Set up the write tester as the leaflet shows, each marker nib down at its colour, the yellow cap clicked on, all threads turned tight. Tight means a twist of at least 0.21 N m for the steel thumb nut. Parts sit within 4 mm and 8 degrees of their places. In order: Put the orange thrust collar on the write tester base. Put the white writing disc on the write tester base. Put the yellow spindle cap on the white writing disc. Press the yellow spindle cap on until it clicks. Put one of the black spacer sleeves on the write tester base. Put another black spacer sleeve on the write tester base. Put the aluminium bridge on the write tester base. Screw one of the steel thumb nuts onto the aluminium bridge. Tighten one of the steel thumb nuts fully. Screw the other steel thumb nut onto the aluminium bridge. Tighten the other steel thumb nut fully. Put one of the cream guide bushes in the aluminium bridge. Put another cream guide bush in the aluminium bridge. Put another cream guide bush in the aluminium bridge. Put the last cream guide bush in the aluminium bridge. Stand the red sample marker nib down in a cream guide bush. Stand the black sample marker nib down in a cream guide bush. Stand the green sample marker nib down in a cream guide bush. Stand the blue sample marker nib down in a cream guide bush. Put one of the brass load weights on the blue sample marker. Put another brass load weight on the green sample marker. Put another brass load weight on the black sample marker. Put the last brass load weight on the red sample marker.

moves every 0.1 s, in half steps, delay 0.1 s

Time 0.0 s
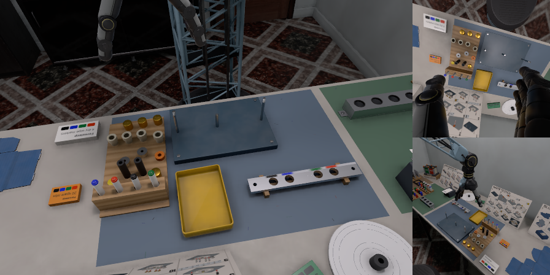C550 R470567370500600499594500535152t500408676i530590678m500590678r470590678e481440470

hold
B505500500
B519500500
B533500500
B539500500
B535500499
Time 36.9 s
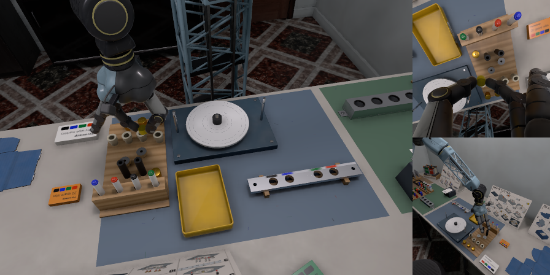C550 R460615361499600498402500522016t500479675i530608670m500518677r470608670e525467416

R595512559502510499500
R595516560502510499500
R593520560502508499500
R592526556502508499500
R587532554502508499500
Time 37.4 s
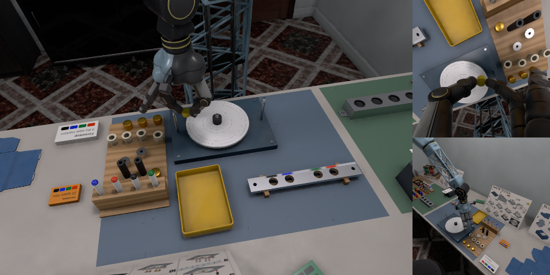C550 R485620378499600499405499530016t500479675i530608670m500518677r470608670e538460426

R579534550502508499500
R562536540502506499500e526504505
R542534529499504498500e515510495
R521530515499502498500e503510489
R506522505e494510487
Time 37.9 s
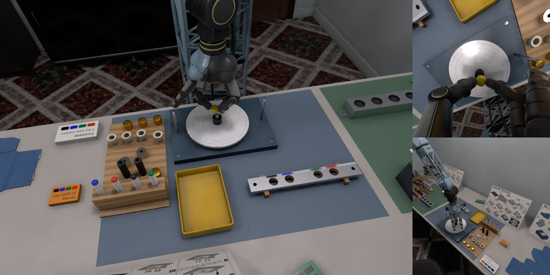C550 R500630388499600499406500535016t500479675i530608670m500518677r470608670e544461427

Re493506492
hold
hold
R500500500
hold
hold
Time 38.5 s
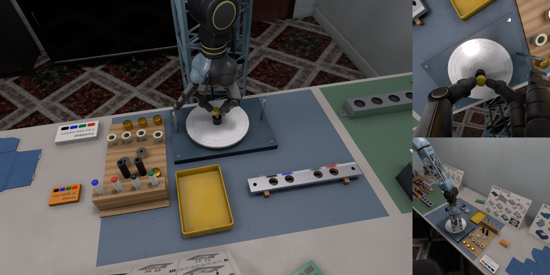C550 R500631388500600499406500535016t500479675i530608670m500518677r470608670e543462426

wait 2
R502502501
R502504501
R501506502
R500506500
R500506500
R500504500
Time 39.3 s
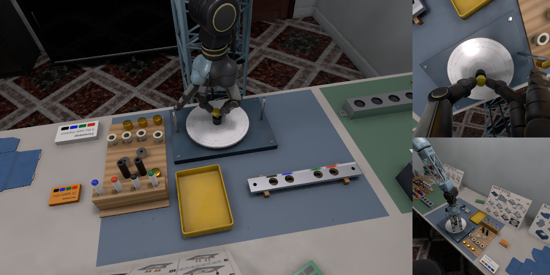C550 R500632388500600499406500535016t500479675i530608670m500518677r470608670e543462425

R500504500
R500504500
R500504500
R500504500
R500506500
